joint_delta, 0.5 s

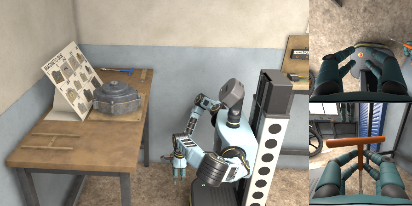R joints 54 76 -109 124 30 37 103, 319 -80 453, 27 96 -1, 96 -27 0, 7, tips 19 -11 130, 19 12 131, -19 12 131, -19 -11 131. L joints 141 47 -123 136 -62 72 -10, 315 142 561, 0 0 -100, 9 -100 0, 23, tips 18 19 131, 19 -20 131, -19 -20 131, -19 20 131. Torso joints 224. Base. Camera 375 1163 1520, 5 -88 -47, -100 -6 0

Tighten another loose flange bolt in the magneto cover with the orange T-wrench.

R524501475503509502492493t500513494i500478489m500477489r500522489 L499498501500500502502500t500500500i500500500m500500500r500500500 T509 B500500500
